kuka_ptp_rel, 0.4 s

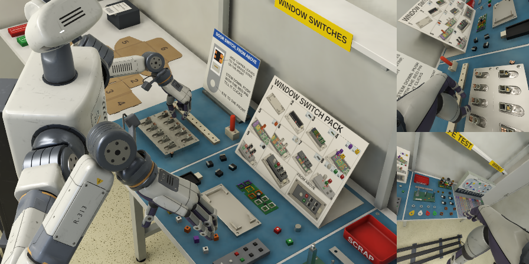R joints 16 87 38 124 98 -106 34, 349 -394 546, 0 0 -100, 100 0 0, 96, tips 15 -12 123, 21 106 124, 4 106 125, -13 107 122, -28 104 102. L joints -41 37 43 97 77 -60 -52, 273 569 58, -4 4 -100, -96 27 5, 8, tips 15 -30 124, 16 -63 126, 6 -44 74, -10 -40 66, -22 -39 59. Torso joints 830. Base. Camera 423 -1174 1392, -4 78 -63, 100 5 0

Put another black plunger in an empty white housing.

R: PTP_REL {A1 -0.04, A2 0.29, A3 -0.10, A4 -0.18, A5 0.12, A6 0.22, A7 -0.03}
L: PTP_REL {A1 19.86, A2 -4.84, A3 -7.63, A4 -1.16, A5 -37.68, A6 -0.28, A7 46.78}
SET_torso({t1 -1.0})
